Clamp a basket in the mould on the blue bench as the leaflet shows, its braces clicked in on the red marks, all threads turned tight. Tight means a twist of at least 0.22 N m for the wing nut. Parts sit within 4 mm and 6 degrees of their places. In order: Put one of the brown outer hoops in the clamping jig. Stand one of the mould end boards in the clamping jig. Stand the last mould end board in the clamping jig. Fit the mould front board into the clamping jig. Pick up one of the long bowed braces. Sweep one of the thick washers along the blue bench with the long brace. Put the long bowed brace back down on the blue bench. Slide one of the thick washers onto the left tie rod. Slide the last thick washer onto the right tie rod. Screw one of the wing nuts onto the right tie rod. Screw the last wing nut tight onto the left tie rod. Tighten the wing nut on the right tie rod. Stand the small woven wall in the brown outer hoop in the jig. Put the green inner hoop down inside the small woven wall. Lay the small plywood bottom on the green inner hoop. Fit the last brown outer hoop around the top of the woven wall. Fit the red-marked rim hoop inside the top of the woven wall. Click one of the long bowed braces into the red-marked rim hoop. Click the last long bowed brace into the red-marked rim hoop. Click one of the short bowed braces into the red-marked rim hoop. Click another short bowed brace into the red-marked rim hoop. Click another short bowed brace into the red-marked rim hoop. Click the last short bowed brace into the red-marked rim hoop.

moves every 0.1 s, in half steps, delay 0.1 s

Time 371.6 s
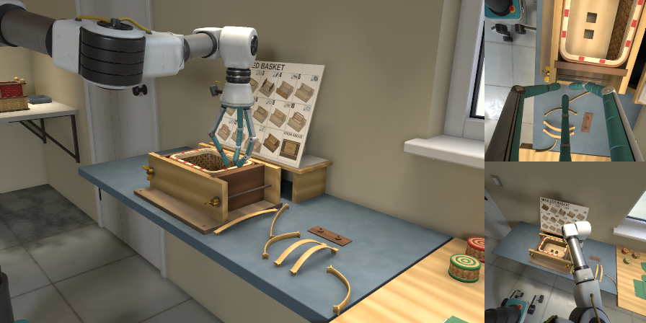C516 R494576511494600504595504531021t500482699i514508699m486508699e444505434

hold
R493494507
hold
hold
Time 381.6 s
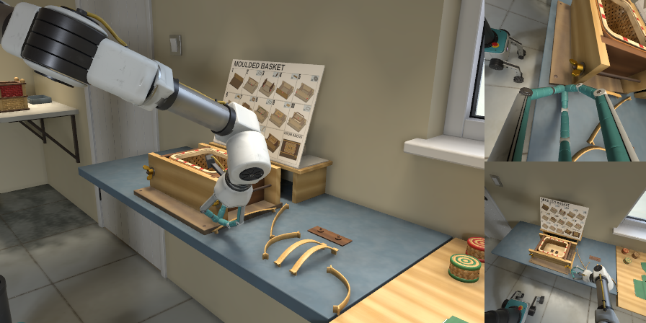C516 R486608493476572565594501534000t500493699i505502700m495502700e434502412

R487518530
R486526532503502500500
R490524519
R496516504500502500500
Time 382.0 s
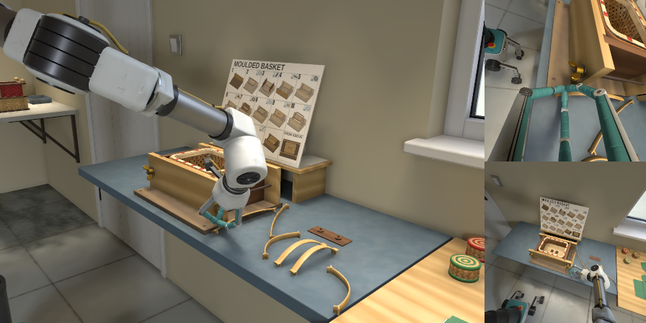C516 R485611497477572566594500533000t500493699i505502700m495502700e434505413

R500508497
R502506493m504497498
R503506492i494497497
R506504489
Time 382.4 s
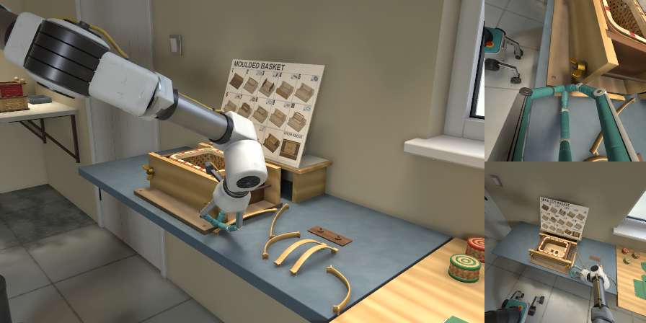C516 R485613496477572566595500532000t500493699i505501700m496501699e434507414

R514498482
R518498478
R524498476
R528496475e507520520
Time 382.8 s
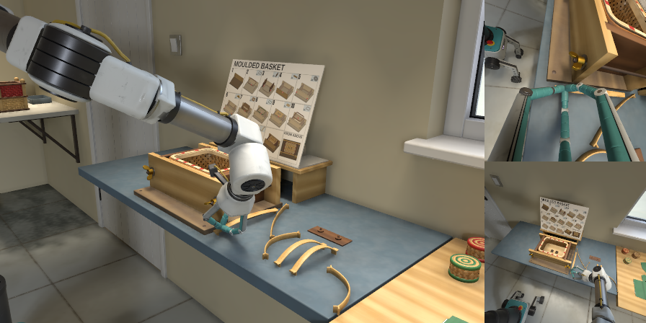C516 R488613493477572566595501532000t500493699i505501700m496501699e435508414

R531496475t500511495i485492493m514492493
R534494475t500528486i464480478m535480478
R530496476t500544474i446469458m553470458
R519496483t500547471i442467451m557467452
